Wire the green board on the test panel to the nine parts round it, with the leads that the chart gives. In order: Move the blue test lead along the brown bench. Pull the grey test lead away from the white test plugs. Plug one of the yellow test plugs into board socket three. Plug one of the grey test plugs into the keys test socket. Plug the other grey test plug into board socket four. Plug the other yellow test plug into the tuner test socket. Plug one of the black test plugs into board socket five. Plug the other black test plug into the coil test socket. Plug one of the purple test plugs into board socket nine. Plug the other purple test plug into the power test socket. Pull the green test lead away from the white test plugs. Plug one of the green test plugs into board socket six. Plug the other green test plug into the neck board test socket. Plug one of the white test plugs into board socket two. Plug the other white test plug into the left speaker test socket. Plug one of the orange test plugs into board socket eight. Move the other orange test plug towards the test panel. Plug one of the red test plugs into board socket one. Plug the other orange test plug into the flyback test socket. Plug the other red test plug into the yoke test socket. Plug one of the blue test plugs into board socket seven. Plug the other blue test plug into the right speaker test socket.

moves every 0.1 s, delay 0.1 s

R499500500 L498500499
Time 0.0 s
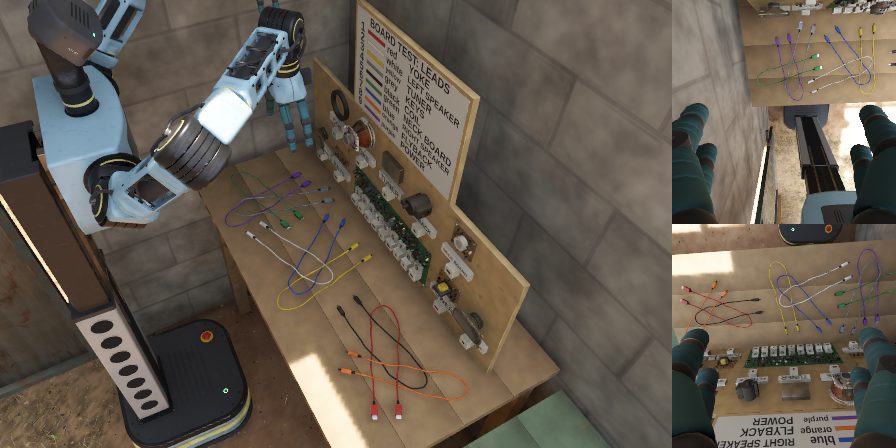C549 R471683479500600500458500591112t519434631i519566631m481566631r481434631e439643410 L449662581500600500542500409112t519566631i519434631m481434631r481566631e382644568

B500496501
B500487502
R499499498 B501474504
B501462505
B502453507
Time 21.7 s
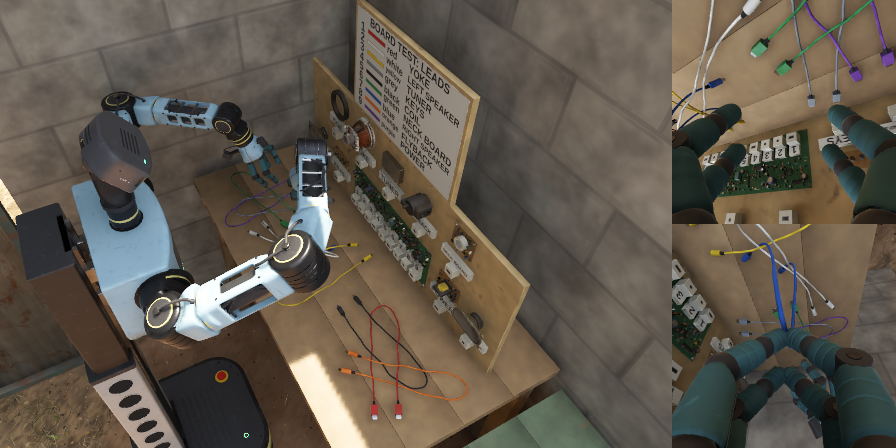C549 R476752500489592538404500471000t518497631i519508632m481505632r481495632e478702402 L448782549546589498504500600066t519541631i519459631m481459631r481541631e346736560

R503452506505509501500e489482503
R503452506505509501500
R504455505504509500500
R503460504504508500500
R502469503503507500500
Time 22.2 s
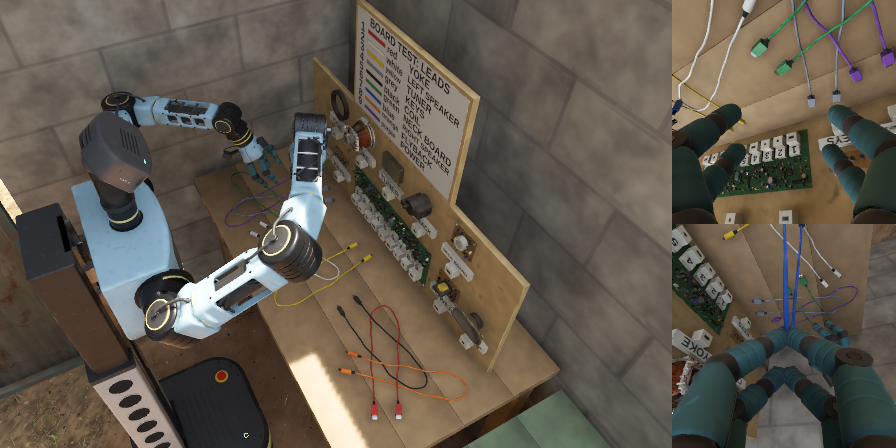C549 R478733503493590544401500483000t518497631i519508632m481505632r481495632e474696403 L448782549546589498503500600066t519541631i519459631m481459631r481541631e346736560

R502478502
R501487500
R500493499501501500500
hold
hold
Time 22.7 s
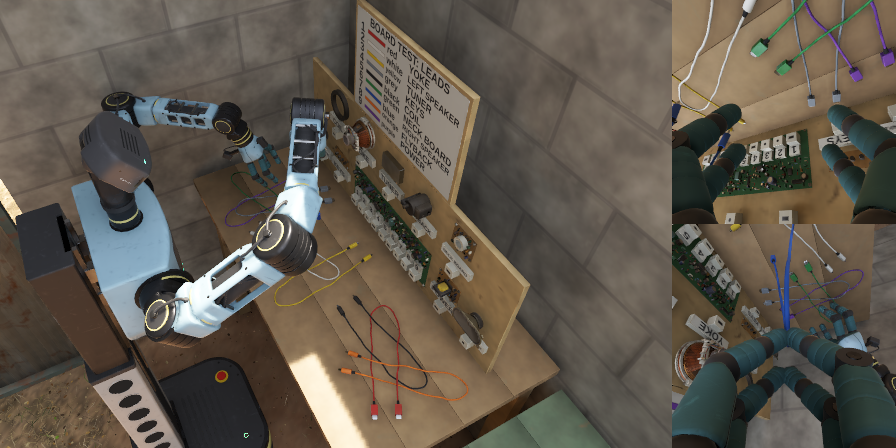C549 R479725504495589546401500489000t518497631i519508632m481505632r481495632e472693404 L448782549546589498504500600066t519541631i519459631m481459631r481541631e346736560

hold
hold
hold
hold
hold
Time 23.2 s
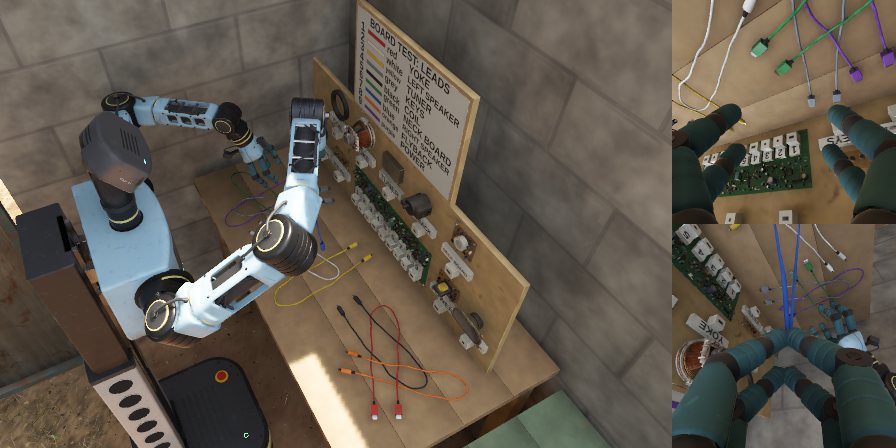C549 R479725504495588547401500489000t518497631i519508632m481505632r481495632e472693404 L448782549546589498504500600066t519541631i519459631m481459631r481541631e346736560

hold
hold
hold
hold
hold
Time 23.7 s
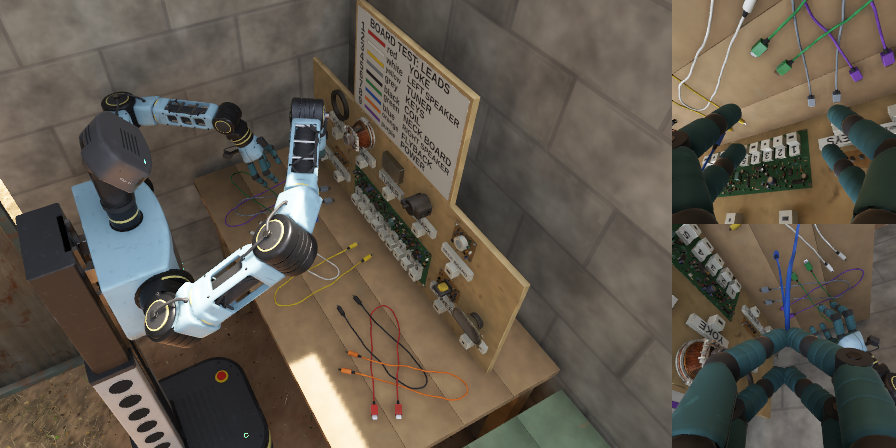C549 R479725504495588547401500489000t518497631i519508632m481505632r481495632e472693404 L448782549546589498504500600066t519541631i519459631m481459631r481541631e346736560

hold
hold
hold
hold
hold
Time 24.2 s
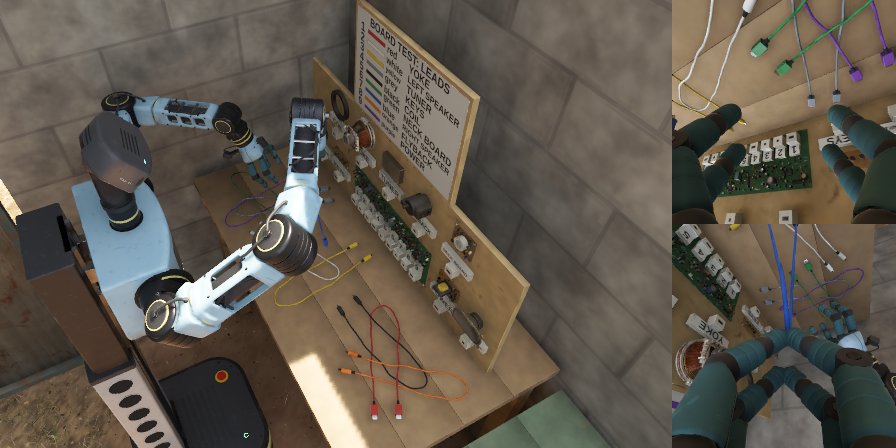C549 R479725504495588547401500489000t518497631i519508632m481505632r481495632e472693404 L448782549546589498504500600066t519541631i519459631m481459631r481541631e346736560

hold
hold
hold
hold
hold
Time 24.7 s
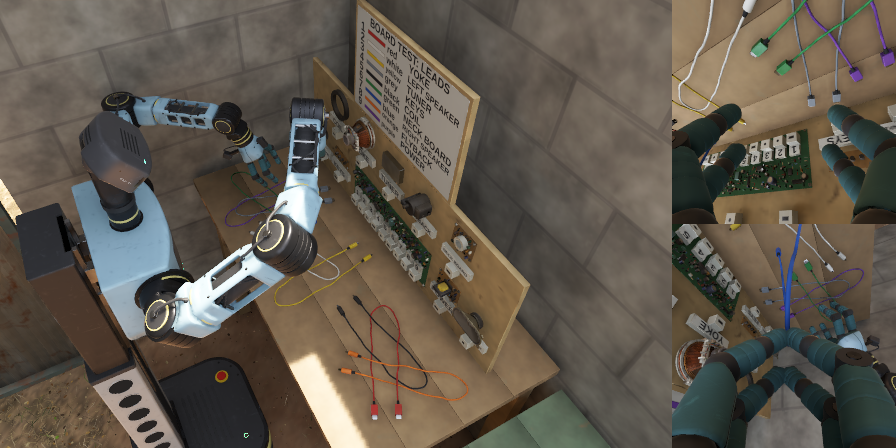C549 R479725504495588547401500489000t518497631i519508632m481505632r481495632e472693404 L448782549546589498504500600066t519541631i519459631m481459631r481541631e346736560

hold
hold
hold
hold
hold
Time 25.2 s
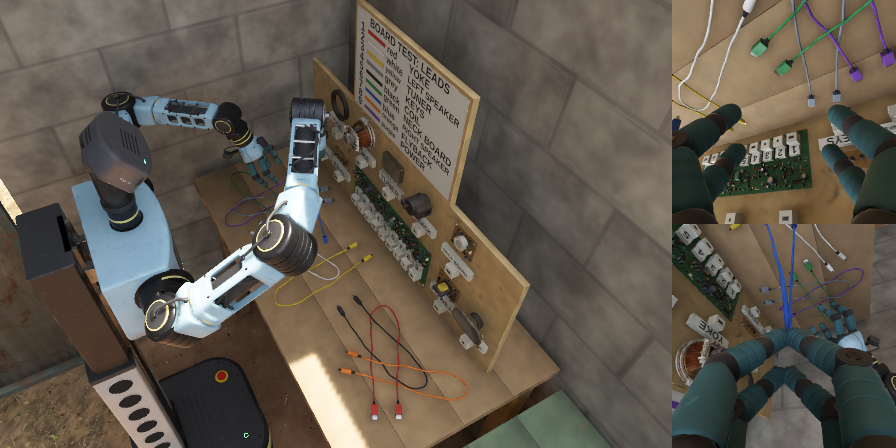C549 R479725504495588547401500489000t518497631i519508632m481505632r481495632e472693404 L448782549546589498504500600066t519541631i519459631m481459631r481541631e346736560

hold
hold
hold
hold
hold
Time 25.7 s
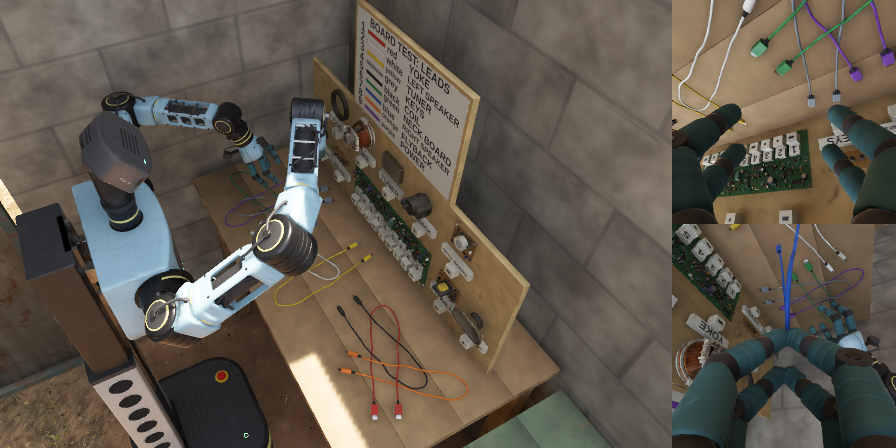C549 R479725504495588547401500489000t518497631i519508632m481505632r481495632e472693404 L448782549546589498504500600066t519541631i519459631m481459631r481541631e346736560

hold
hold
hold
hold
hold
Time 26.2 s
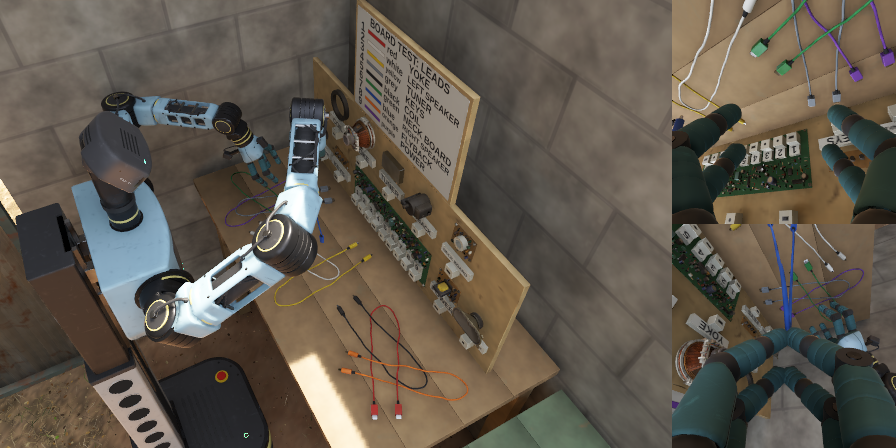C549 R479725504495588547401500489000t518497631i519508632m481505632r481495632e472693404 L448782549546589498504500600066t519541631i519459631m481459631r481541631e346736560

hold
hold
hold
hold
hold
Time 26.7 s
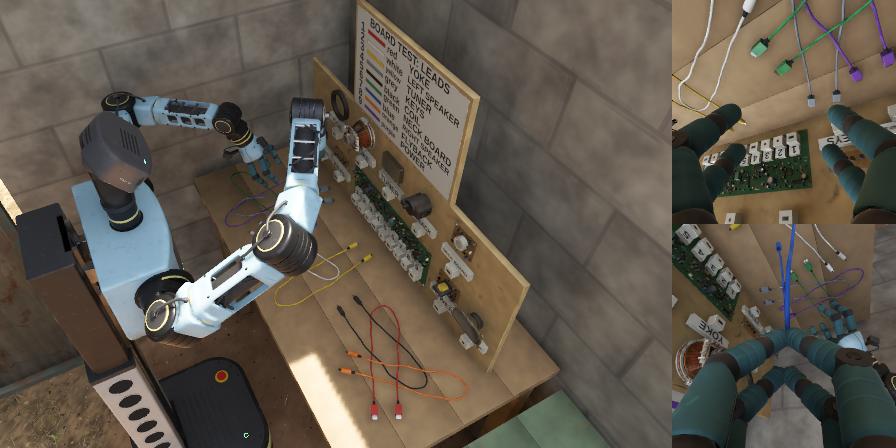C549 R479725504495588547401500489000t518497631i519508632m481505632r481495632e472693404 L448782549546589498504500600066t519541631i519459631m481459631r481541631e346736560

hold
hold
hold
hold
hold
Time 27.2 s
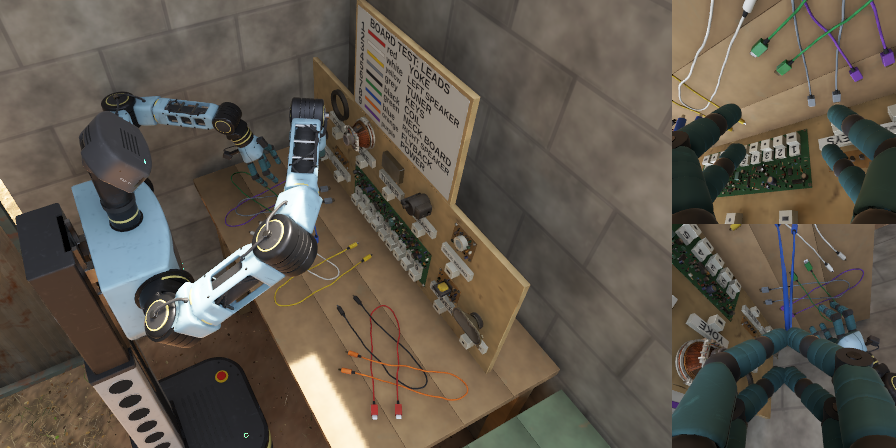C549 R479725504495588547401500489000t518497631i519508632m481505632r481495632e472693404 L448782549546589498504500600066t519541631i519459631m481459631r481541631e346736560

hold
hold
hold
hold
hold
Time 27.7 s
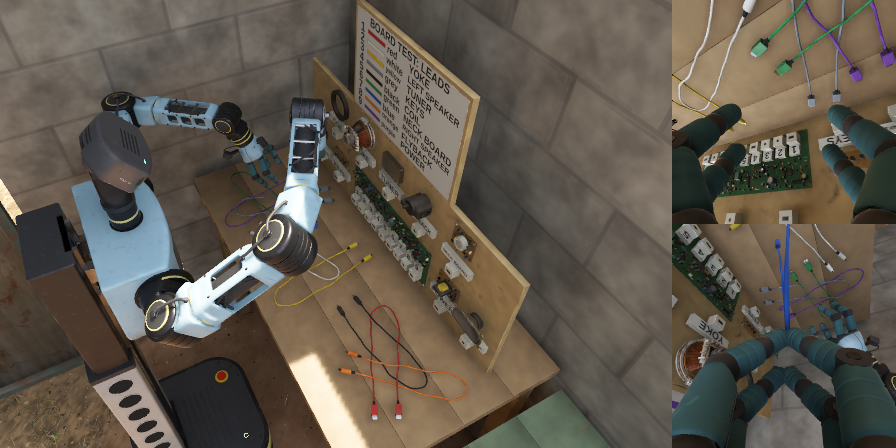C549 R479725504495588547401500489000t518497631i519508632m481505632r481495632e472693404 L448782549546589498504500600066t519541631i519459631m481459631r481541631e346736560

hold
hold
hold
hold
hold
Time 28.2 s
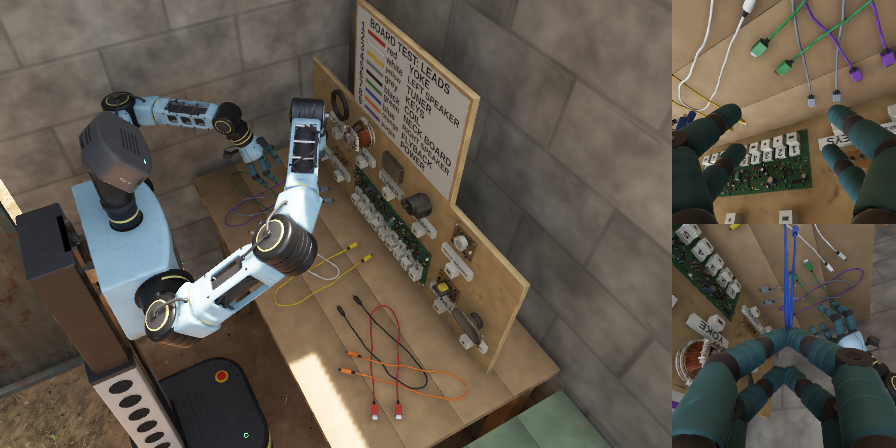C549 R479725504495588547401500489000t518497631i519508632m481505632r481495632e472693404 L448782549546589498504500600066t519541631i519459631m481459631r481541631e346736560

hold
hold
hold
hold
hold
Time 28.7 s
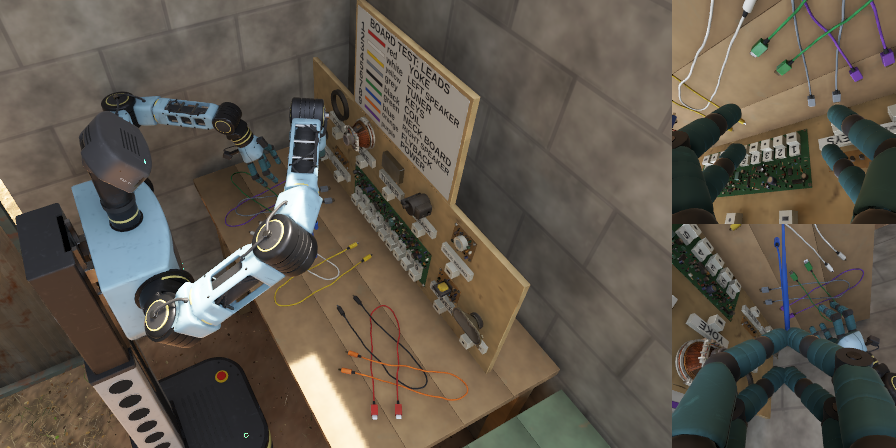C549 R479725504495588547401500489000t518497631i519508632m481505632r481495632e472693404 L448782549546589498504500600066t519541631i519459631m481459631r481541631e346736560

hold
hold
hold
hold
hold
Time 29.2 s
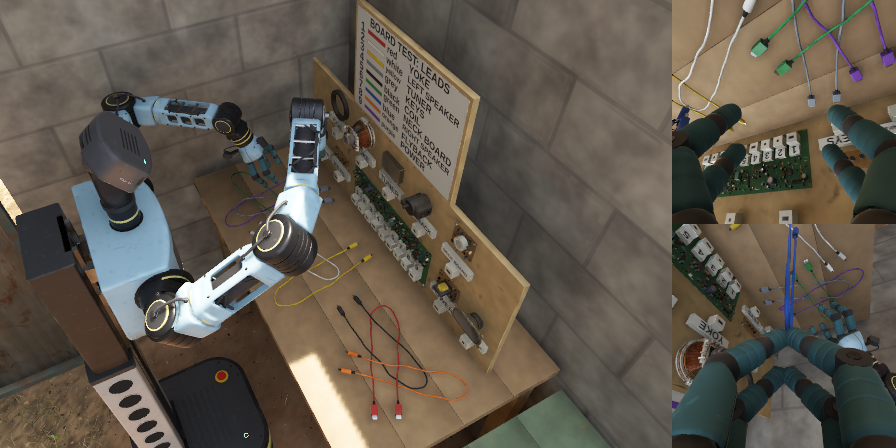C549 R479725504495588547401500489000t518497631i519508632m481505632r481495632e472693404 L448782549546589498504500600066t519541631i519459631m481459631r481541631e346736560

hold
hold
hold
hold
hold
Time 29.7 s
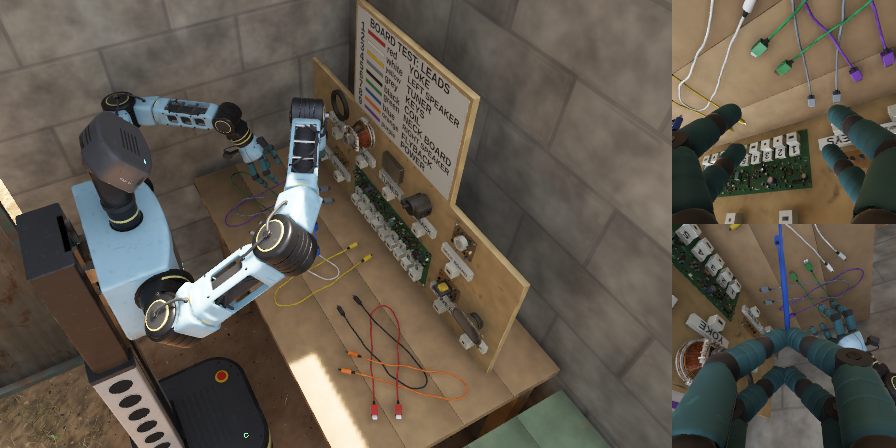C549 R479725504495588547401500489000t518497631i519508632m481505632r481495632e472693404 L448782549546589498504500600066t519541631i519459631m481459631r481541631e346736560

hold
hold
hold
hold
hold
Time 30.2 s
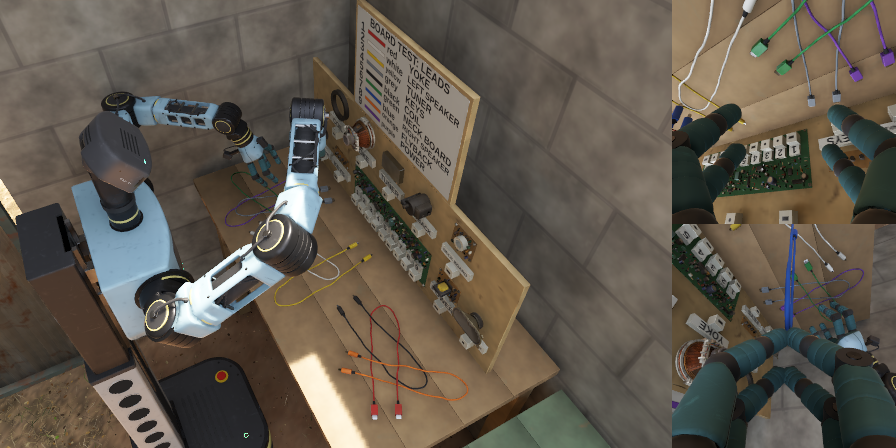C549 R479725504495588547401500489000t518497631i519508632m481505632r481495632e472693404 L448782549546589498504500600066t519541631i519459631m481459631r481541631e346736560

hold
hold
R499500497500501500500
R499501495500502500500
R499502490500504500500
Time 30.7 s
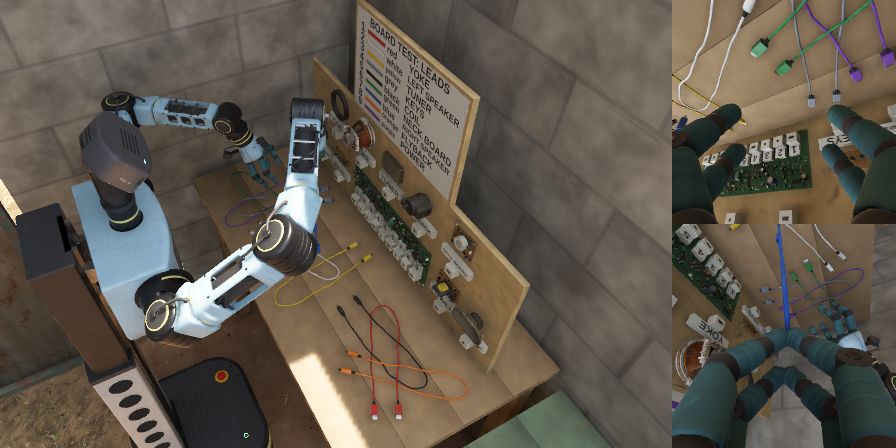C549 R479725504495588547401500490000t518497631i519508632m481505632r481495632e472693404 L448782549546589498504500600066t519541631i519459631m481459631r481541631e346736560

R498504486499506500500
R498506481499508500500e500493483
R497508477498510500500
R496509472498512500500t500516491i500474485m500474484r500526484
R495511467498514500500t500519489i500471482m500471481r500529481
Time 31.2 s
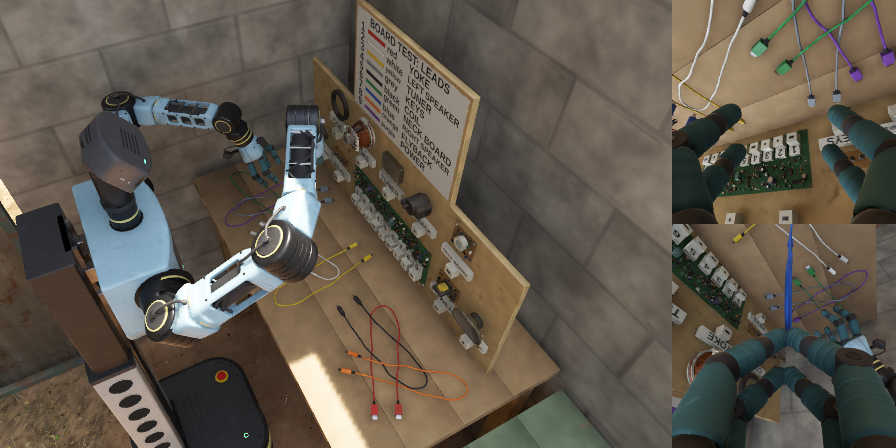C549 R478727499499589546400500498000t518497631i519508632m481505632r481495632e473691399 L448782549546589498504500600066t519541631i519459631m481459631r481541631e346736560

R495513462498516500500t501521487i500467478m500467477r500533477
R495515458497518501500t501524484i500464474m500464473r500536473e494493465
R495517453497521501500t501526482i500461470m500461469r500539469e492493463
R494519450496522501500t501528480i500458466m500459465r500541465e490493462
R494521448496523501500e491496462
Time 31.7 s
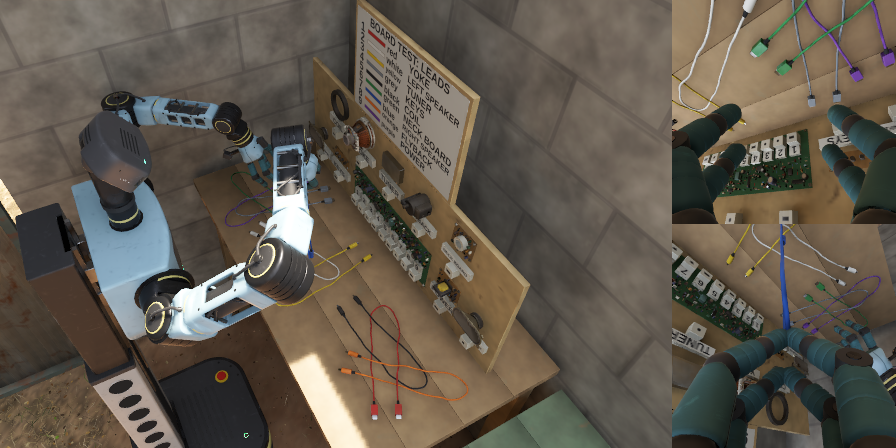C549 R477732485509590543402500520000t518497631i519508632m481505632r481495632e471689385 L448782549546589498504500600066t519541631i519459631m481459631r481541631e346736560

R495524448496522502500e491499463
R497526449496521502500i500459466
R499528451496520503500
R501530452496518502500
R502531453496516502500
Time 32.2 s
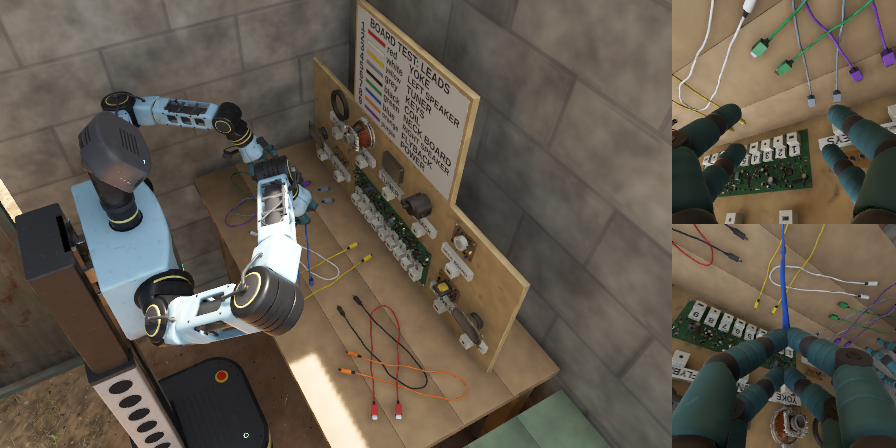C549 R476740468518591536411500545000t518498631i519507632m481505632r481495632e468689370 L448782549547589498504500600066t519541631i519459631m481459631r481541631e346736560

R503532453496514502500
R505532454497512502500e501527467
R509533455497510502500e501532466
R512534456497509502500e501536466
R519534459497507502500e501541468
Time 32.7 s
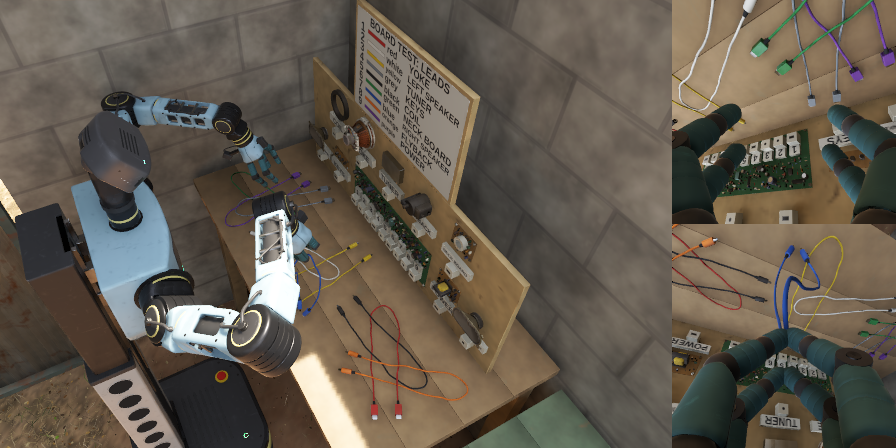C549 R477753450522593529422500562000t518498631i519507632m481505632r481495632e467697356 L448782549547589498504500600066t519541631i519459631m481459631r481541631e346736560

R526534461498506501500e499545469
R530534460498505501500e496551469
R532534457498505500500
R530533453499505500500
R528534448499504499500
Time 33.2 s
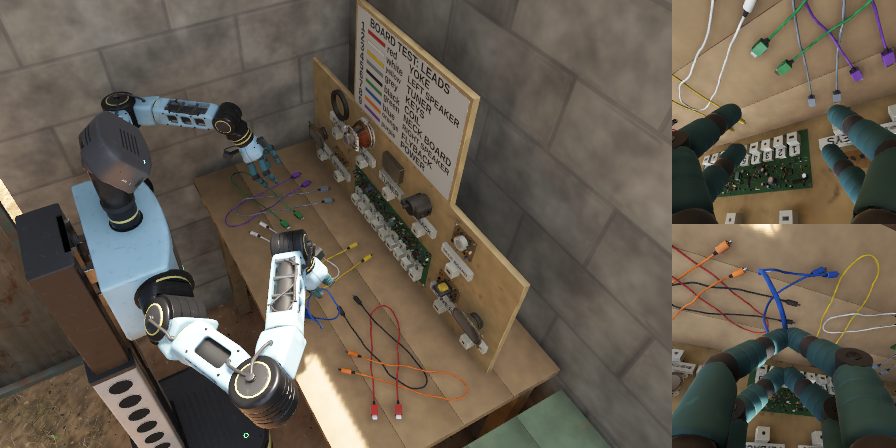C549 R487767433522594525428499569000t518498631i519507632m481505632r481495632e466715343 L448782549546589498504500600066t519541631i519459631m481459631r481541631e346736560

R524534445499504499500
R520536444499504499500
R515537444499504499500e456541474
R510538445498504500500
R504539446498504500500
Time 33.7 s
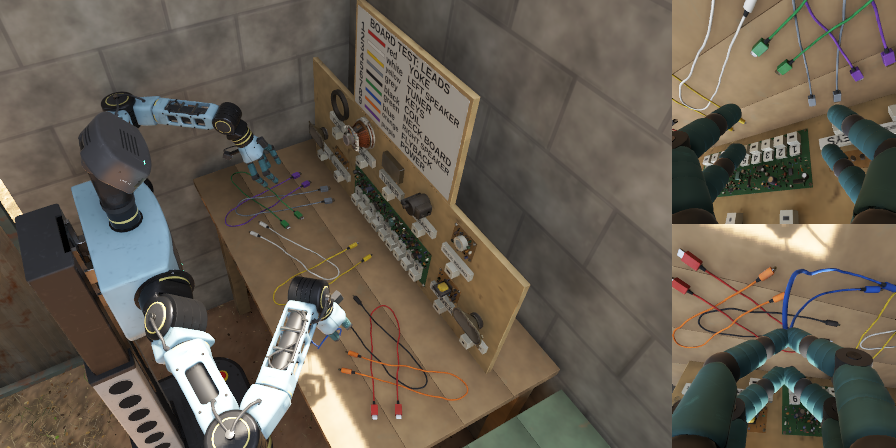C549 R496781413524594524431499573000t518498631i519507632m481505632r481495632e452735330 L448782549546589498504500600066t519541631i519459631m481459631r481541631e346736560

R500539448498504500500
R497540453498504499500
R497541457499504499500e458517492
R501541461e468510495
R505541464499503500500e478500495
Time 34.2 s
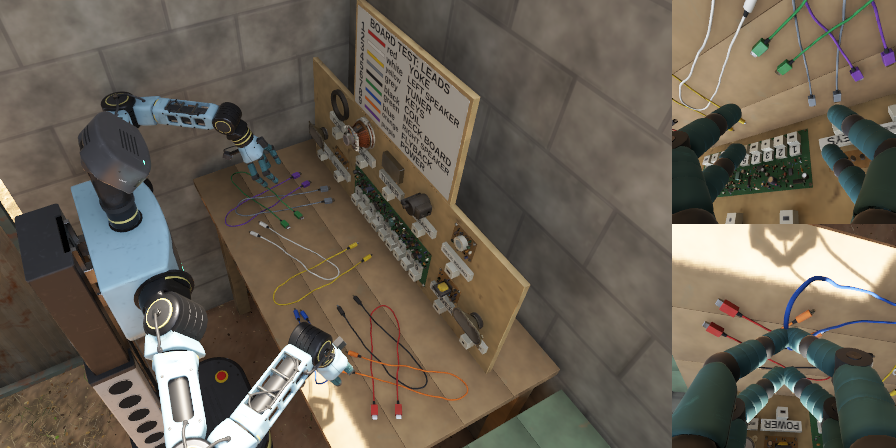C549 R497796394525594522435499576000t518498631i519507632m481505632r481495632e433745323 L448782549546589498504500600066t519541631i519459631m481459631r481541631e346736560

R508539466
R509537469499502500500e494491497
R509534472499502500500e501488498
R508531475e505485498
R506528479e508485499
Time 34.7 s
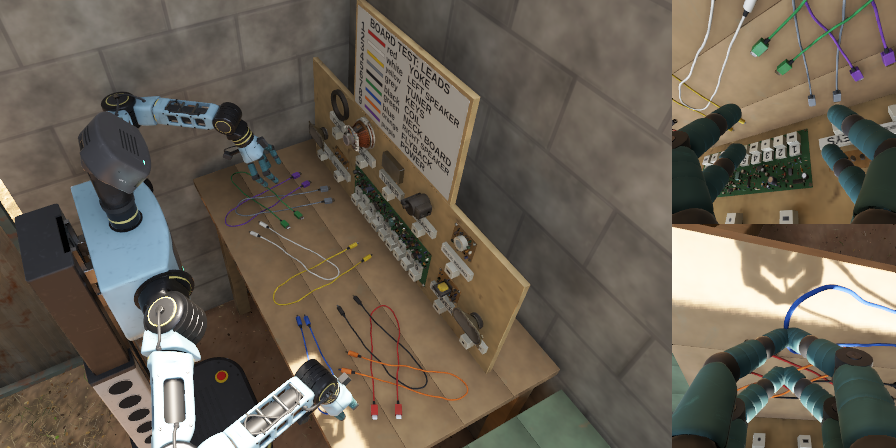C549 R500812381525594521437499578000t518498631i519507632m481505632r481495632e428744322 L448782549546589498504500600066t519541631i519459631m481459631r481541631e346736560

R505524483
R504520486500501499500
R504517489
R502514492t500525483i500462470m500462469r500538469e507495501
R502511494t500520488i500467478m500467477r500533477e509492501
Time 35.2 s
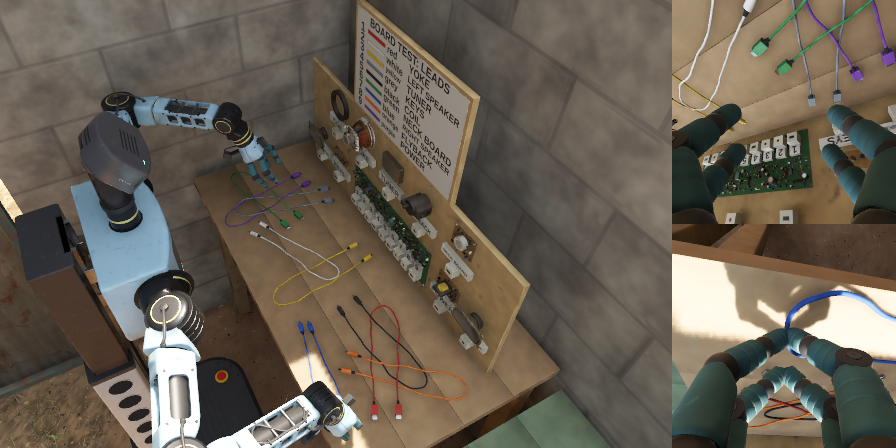C549 R502821375526595520438500579000t518498631i519507632m481505632r481495632e430740322 L448782549546589498504500600066t519541631i519459631m481459631r481541631e346736560

R501508496t500515492i500475486m500475485r500525485
R501505497t500514493i500477487m500477486r500523486
hold
hold
R499500499
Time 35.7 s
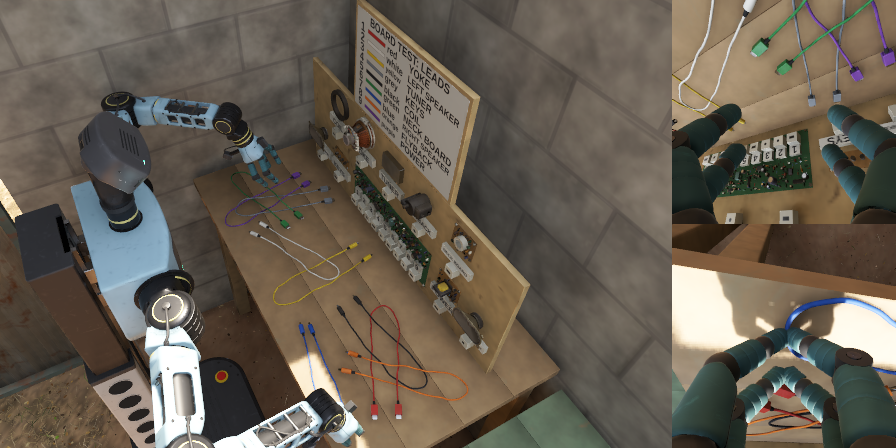C549 R503825373526594520438500579000t518497631i519508632m481505632r481495632e433738322 L448782549546589498504500600066t519541631i519459631m481459631r481541631e346736560

hold
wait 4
R499500501
hold
hold
R499499500
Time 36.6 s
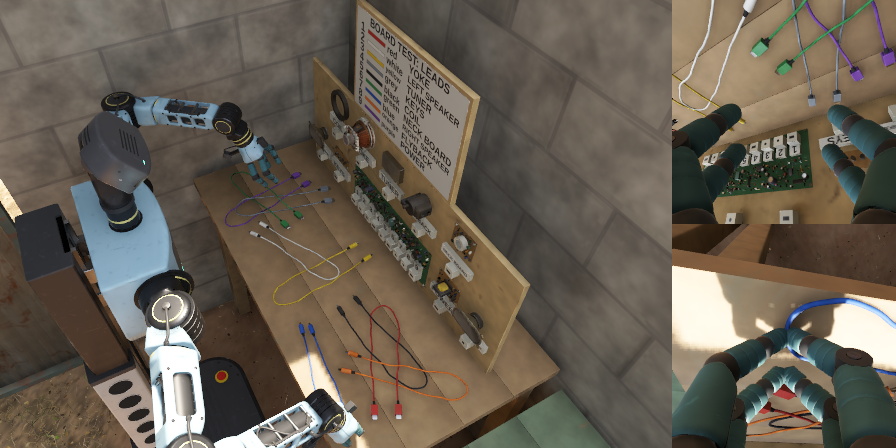C549 R503825373526594520439500579000t518497631i519508632m481505632r481495632e433738322 L448782549546589498504500600066t519541631i519459631m481459631r481541631e346736560

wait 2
Rt500511493i500480488m500480488r500520488
Rt500499498i500493495m500495495r500505495
Rt500485499i500509498m500512498r500488498
Rt500481500i500515499m500518499r500482499
Rt500483500m500516500r500484500
Rt500491501
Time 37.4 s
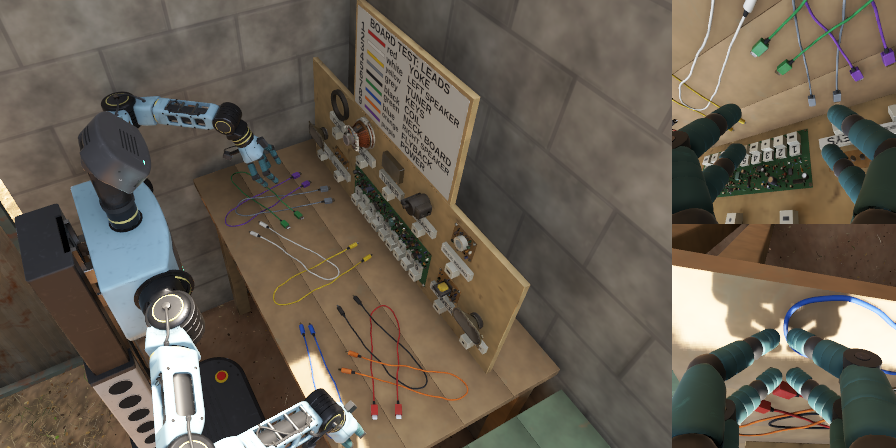C549 R503825373526594520438500579004t518489630i519510630m481509631r481491631e433738322 L448782549546589498504500600066t519541631i519459631m481459631r481541631e346736560

hold
hold
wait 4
R499498500
R499495500
R499490500
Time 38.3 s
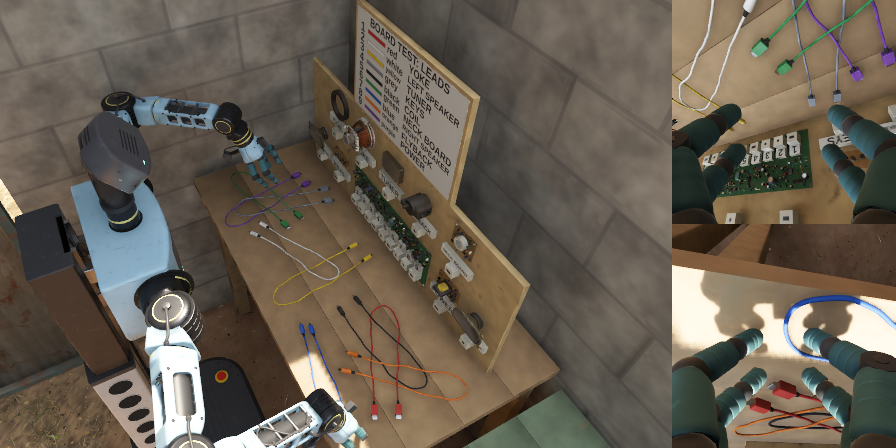C549 R503825373526594520438500579030t518477631i519523631m481523631r481477631e433738322 L448782549546589498504500600066t519541631i519459631m481459631r481541631e346736560

R499483500
R499476500
R499469500
R499466500e487502498
R499467499
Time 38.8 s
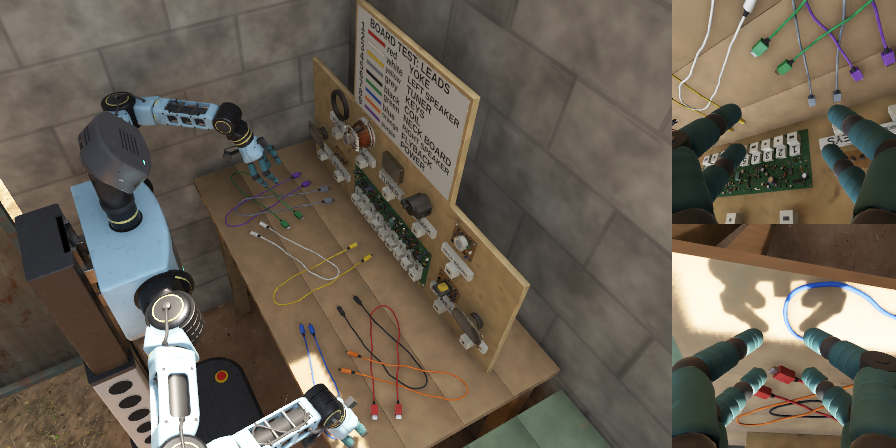C549 R503819373526594520439500579030t518476631i519523631m481523631r481477631e430737322 L448782549546589498504500600066t519541631i519459631m481459631r481541631e346736560

R499473500
R499480500
R499487500
hold
hold
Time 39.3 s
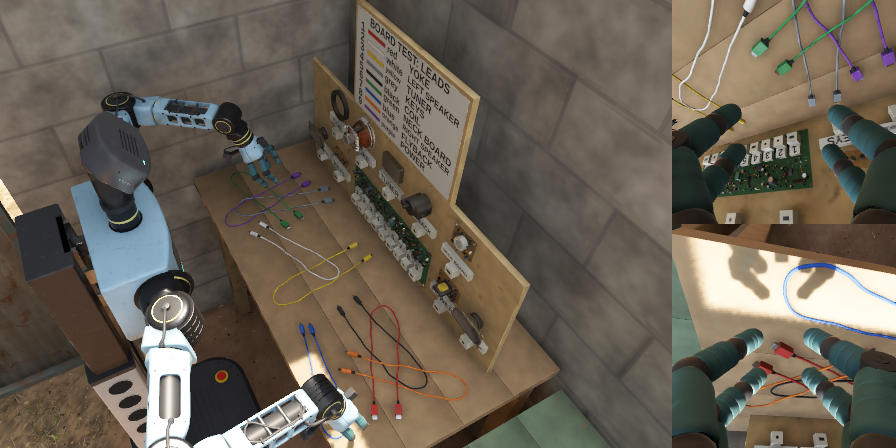C549 R503809373526594520439500579030t518477631i519523631m481523631r481477631e426738321 L448782549546589498504500600066t519541631i519459631m481459631r481541631e346736560

hold
hold
R500497504500499500500t500494500i500506500m500506500r500494500 L497501499500502500500t500494500i500506500m500506500r500494500
R501495510501498500500t500483500i500518500m500518500r500482500 L493504499500504500500t500488500i500512500m500512500r500488500
R502490521501496499500 L488508498500508501500t500488500i500512500m500512500r500488500
R503485531502495498500i500513500 L482512498500513502500t500488500i500512500m500512500r500488500
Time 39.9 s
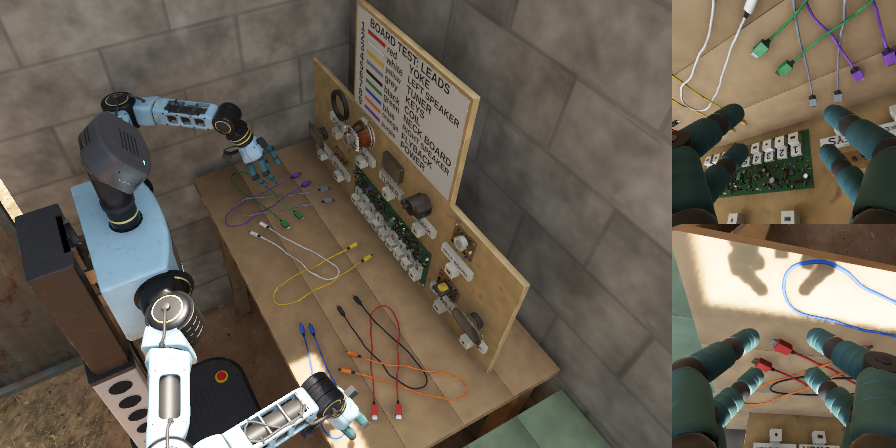C549 R503807373526594520438500579036t518474631i519525631m481525631r481475631e427738321 L447783549546589498504500600061t519538631i519462631m481462631r481539631e346736560

R505480543502493497500 L476517497500517503500r500492500
R506476552503491497500t500498500 L472521496501521503500t500493499i500512498m500512498r500488498
R507474557503489497500 L469523495501523503500t500496500i500504500m500504500r500496500
R507473560504489497500 L468524494501524503500t500495499i500508498m500508498r500492498
R508472560504489496500 L467524495501524503500t500485495i500522492m500522492r500478492
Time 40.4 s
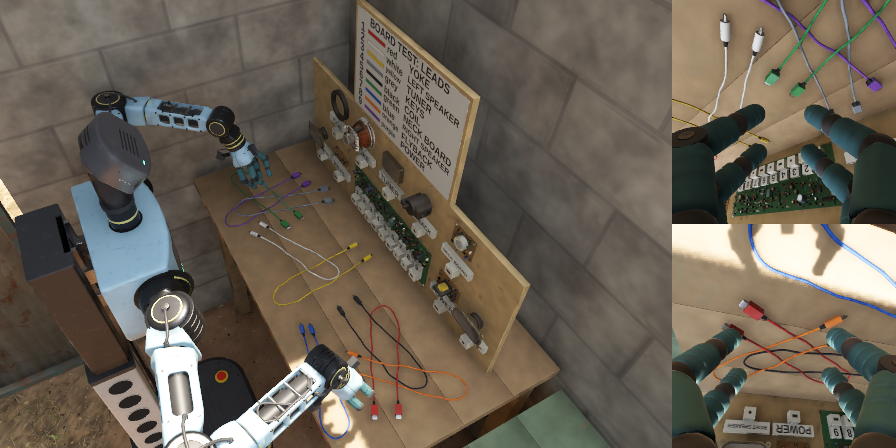C549 R505801387527593525432500573065t518459631i519541631m481540631r481460631e437736323 L440788548543590490524500597029t519523631i519478630m481478630r481522630e339734558

R508472560505489496500 L467524495501525503500t500497499i500506499m500506499r500494499
R508472560505489496500 L466524495502525504500t500503501i500495502m500495502r500505502
R507472559505489497500 L466523494502525504500t500508503
R506475554504490497500 L466524494502524503500i500491503m500491503
R505478547504491498500 L466524494502524503500
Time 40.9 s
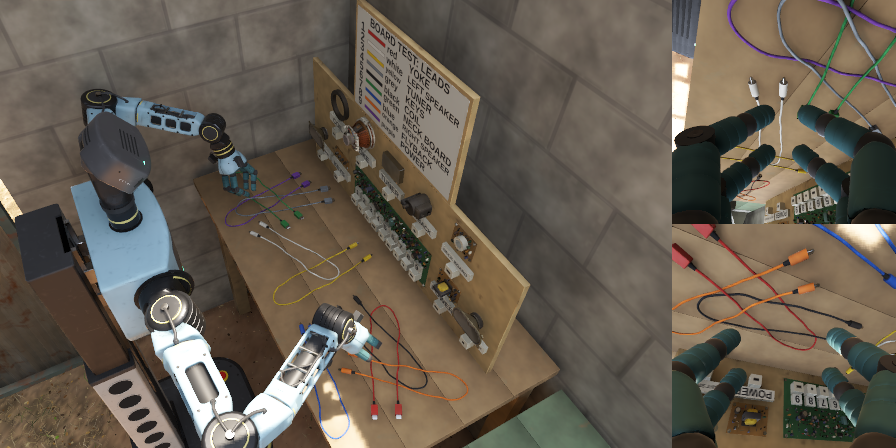C549 R509789413526590534421500561066t518459631i519541631m481541631r481459631e454733330 L426799545532592478557500582020t519519630i519483630m481483630r481517630e333731556

R504483536503493498500 L466524495502524503500
R502487525e516492515 L466523495503524503500
R501492514501497499500e509493509 L469521495503523502500
L472519495502520502500
L478514496502515501500
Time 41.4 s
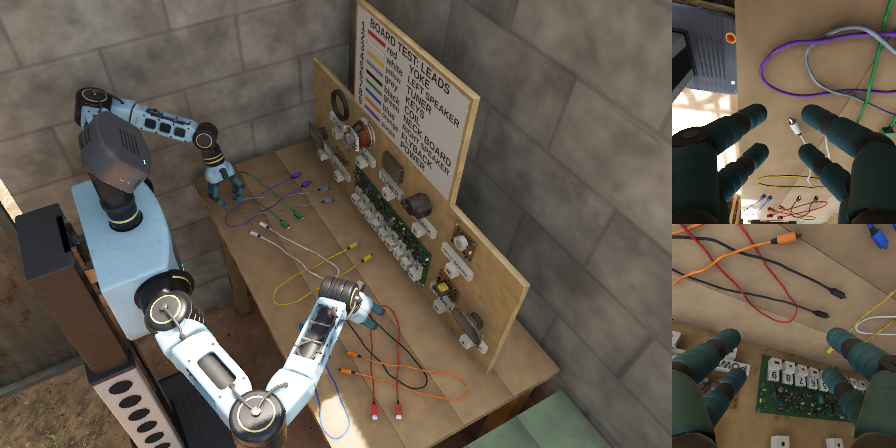C549 R511782428525589539416500554066t518459631i519541631m481541631r481459631e463730338 L413808543521594472580500560026t519521631i519479631m481479631r481520631e330728554

L484510497501510501500
L491505498501506501500
hold
hold
hold
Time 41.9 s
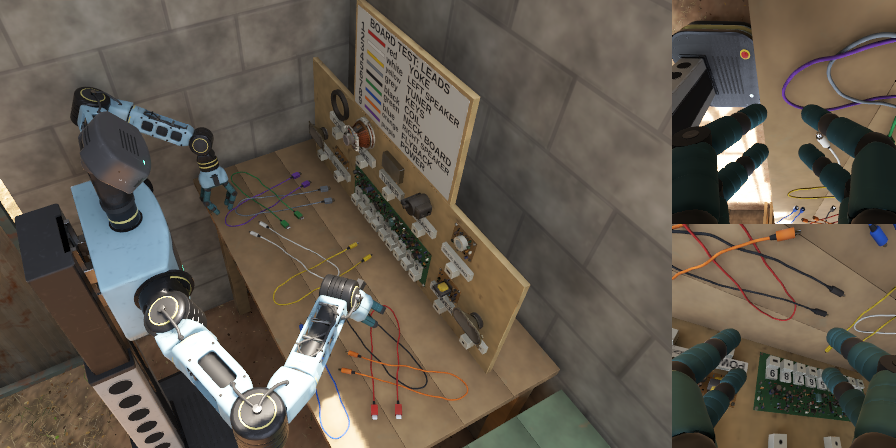C549 R511782428525589539415500553066t518459631i519541631m481541631r481459631e464730338 L407813542515594471588500547026t519521631i519479631m481479631r481520631e329728553

hold
hold
hold
L499500500
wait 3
L501504497500502500500
L503509494500504500500
L505518490500506500500
L507524487500508499500
